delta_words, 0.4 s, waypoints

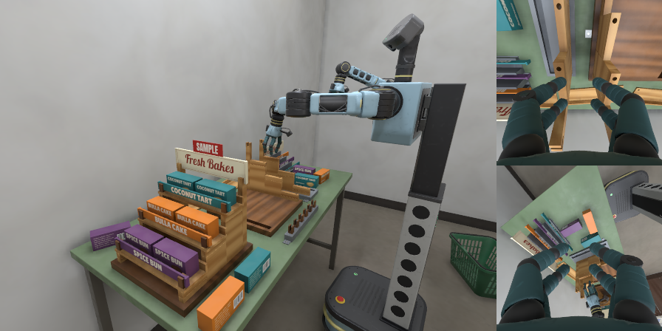R 504 124 1522, -21 97 -11, 47 0 -88, 29, tips 19 -22 131, 19 22 131, -19 23 131, -19 -23 131. L 116 322 1244, -16 98 9, -55 -1 -84, 36, tips 19 26 131, 19 -26 131, -19 -26 131, -19 26 131. Base. Camera 532, 0 31 95, 100 0 0

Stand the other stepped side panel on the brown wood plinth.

R right 0 open 1t500499500i500499500m500500500r500500500 L right 26 down 8 away 25 tipaway 3 tipleft 3t500500500i500500500m500500500r500500500 B500500500
